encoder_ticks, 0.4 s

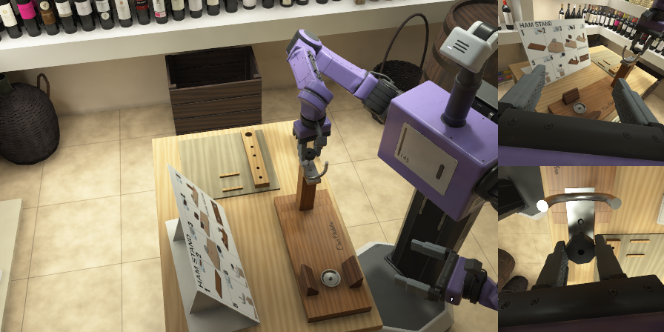R joints 132 55 77 115 -16 -124 -153, 399 -196 263, -1 0 -100, 97 -24 -1, 38. L joints 150 90 47 112 -6 -59 137, 488 251 342, 39 -90 -19, -92 -40 1, 94. Torso joints 724. Camera 1109 550 1311, -38 -56 -73, -82 57 -1
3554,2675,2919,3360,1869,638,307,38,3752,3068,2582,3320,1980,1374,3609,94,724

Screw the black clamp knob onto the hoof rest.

3541,2681,2923,3371,1851,654,296,1,3752,3068,2582,3320,1981,1374,3608,94,724
